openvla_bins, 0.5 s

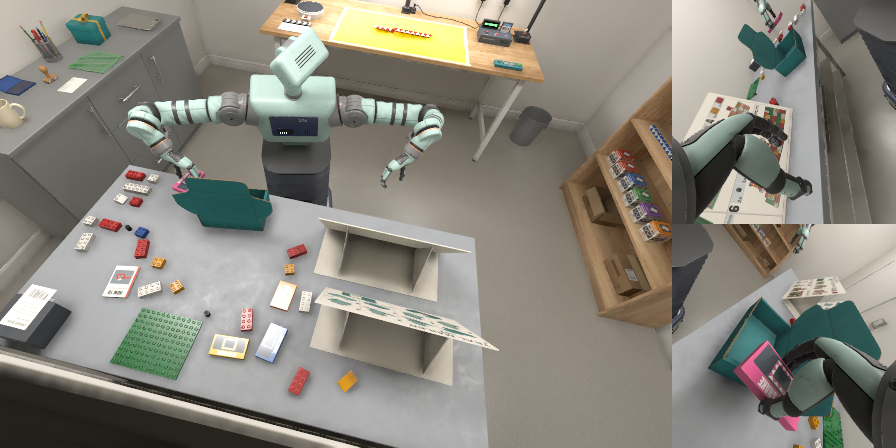R -497 -150 1022, -12 67 73, 93 33 -15, 50, tips 13 8 105, 18 70 105, 4 70 105. L 203 -154 1084, -1 67 75, 89 -34 31, 60, tips 13 -3 105, 17 -76 105, 4 -76 105. Base. Camera 1741, 7 -57 -82

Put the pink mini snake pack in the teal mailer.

130 128 127 128 127 128 111 128 128 128 128 128 128 128 128 128 130 129 129 128 127 128 189 128 128 128 128 128 128 128 128 128 143 185 128
